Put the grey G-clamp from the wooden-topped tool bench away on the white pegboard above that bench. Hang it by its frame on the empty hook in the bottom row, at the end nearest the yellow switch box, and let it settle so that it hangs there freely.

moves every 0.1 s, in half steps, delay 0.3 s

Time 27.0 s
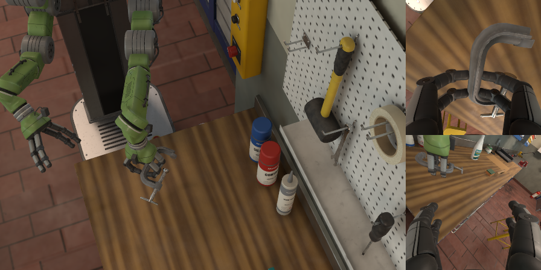C559 R378907486562551440457458420126t518426647i518574647m482574647r482426647e347910592 L445929484512598487592484463015t517518630i518487628m482485629r482516631e440877569

L547420518486524468500
L547418518485524470500
L549420518485524470500
L549420517485524470500
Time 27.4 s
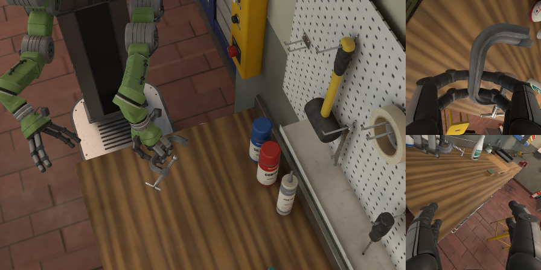C559 R378907486562551440457458420126t518426647i518574647m482574647r482426647e347910592 L455912486528592472579461452015t517518629i518487628m482485629r482516631e440879577

L549420517487522468500e507500530
L549418517490520467500t502482488i499522487m499525486e508496526
Re501500498 L551418517497516465500e507484517
L551418517504514463500
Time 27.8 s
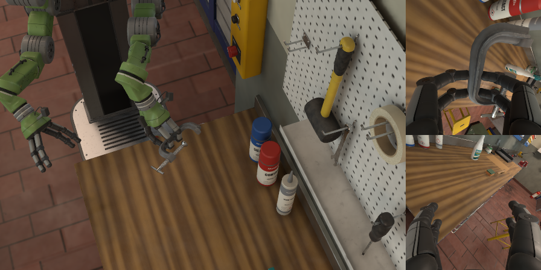C559 R378907486562551440457458420126t518426647i518574647m482574647r482426647e347910592 L466896489541581457559441445015t517518629i518487628m482485629r482516631e441880585

L552416515510512463500
L552418515512510464500
L554414514513508462500t498483490r500473479
L556416517511506461500
